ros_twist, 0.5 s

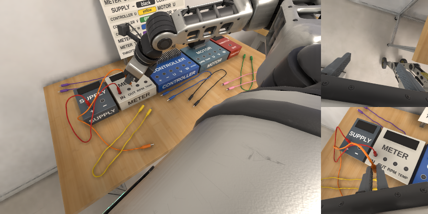R 424 -207 162, 49 26 -83, 48 -88 0, 11. L 294 429 216, 20 -3 -98, -15 -99 0, 110. Base. Head -43 54. Camera 93 -49 479, 43 -39 -81, -68 -74 0

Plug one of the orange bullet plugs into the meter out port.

right_twist: {linear: {x: 0.090, y: -0.025, z: -0.067}, angular: {x: 0.20, y: -0.42, z: -0.24}}
right_gripper: {position: 0.000}
left_twist: {linear: {x: 0.000, y: 0.000, z: 0.000}, angular: {x: 0.00, y: 0.00, z: 0.00}}
left_gripper: {position: 0.110}
cmd_vel: {linear: {x: 0.000, y: 0.000}, angular: {z: 0.000}}
head: {pan: 0.00, tilt: 0.00}
